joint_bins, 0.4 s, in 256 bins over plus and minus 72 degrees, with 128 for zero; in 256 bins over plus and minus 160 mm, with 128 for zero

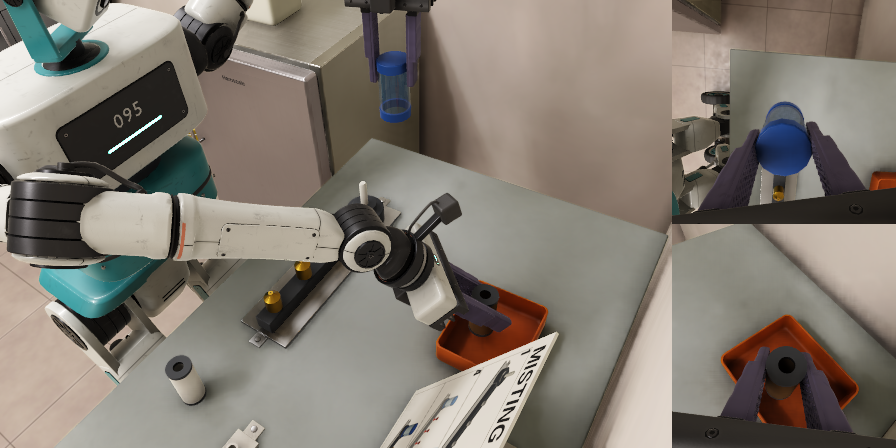R joints 108 -3 -131 63 -60 23 13, 664 112 61, 48 47 -74, 69 -72 0, 34. L joints -17 124 37 105 126 -95 135, 377 341 234, 0 0 -100, 98 20 0, 51. Torso joints 307. Base. Camera 797 -348 695, -46 54 -70, 82 56 -10

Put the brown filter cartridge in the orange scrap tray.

121 127 131 123 122 129 129 101 128 128 128 128 128 128 128 83 128 128 128 128
